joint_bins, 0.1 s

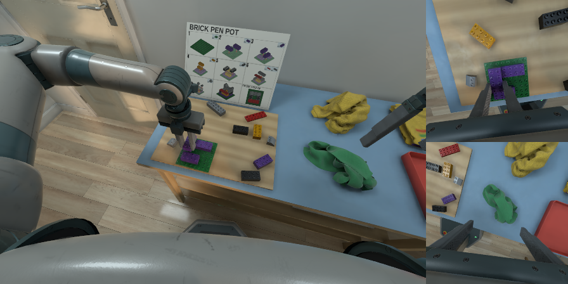R joints 100 83 -75 134 108 -106 54, 369 -419 236, 0 0 -100, 0 -100 0, 128. L joints 88 35 -97 131 83 -84 -95, 438 119 57, 0 0 -100, -21 -98 0, 30. Torso joints 614. Camera 124 3 566, 55 4 -84, 7 -100 0

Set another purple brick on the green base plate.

128 128 128 128 128 128 128 255 127 128 127 128 126 128 128 41 128
